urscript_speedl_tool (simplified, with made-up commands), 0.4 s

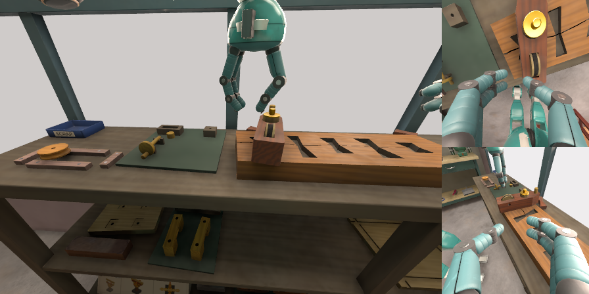R 300 44 213, -76 44 48, 53 0 85, 37, tips 0 -28 145, 12 26 146, -12 26 146. L 56 68 309, 1 100 3, 88 0 -47, 25, tips 0 21 146, 12 -21 146, -12 -21 147. Base. Head 33 28. Camera 223, 0 47 88, 100 0 0

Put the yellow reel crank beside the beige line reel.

right: speedl(in_tool([0.000, 0.000, 0.000, 0.00, 0.00, 0.00]), a=5)
right: rq_move(180)
right: set_thumb([0.000, 0.000, 0.000])
right: set_index([0.000, 0.000, 0.000])
right: set_middle([0.000, 0.000, 0.000])
left: speedl(in_tool([-0.039, -0.132, 0.008, -0.01, 0.00, 0.65]), a=5)
left: rq_move(204)
left: set_thumb([0.000, 0.000, 0.000])
left: set_index([0.000, 0.000, 0.000])
left: set_middle([0.000, 0.000, 0.000])
set_base([0.000, 0.000, 0.000])
set_head([0.00, 0.00])
